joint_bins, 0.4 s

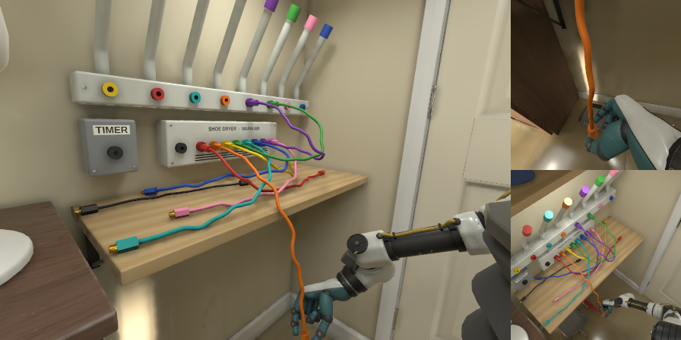R joints -12 34 79 87 -31 -9, 331 -356 514, 11 64 -76, 94 -32 -14, 18, tips 15 24 124, 16 70 125, 6 43 74, -10 40 66, -22 39 59. Torso joints 255. Base. Camera 258 113 979, 40 -90 -20, -91 -41 3

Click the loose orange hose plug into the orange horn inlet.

154 132 95 154 79 74 46 128 128 128 128 128 128 128 128 128 128 128 128 128 128 128 128 128 128 128
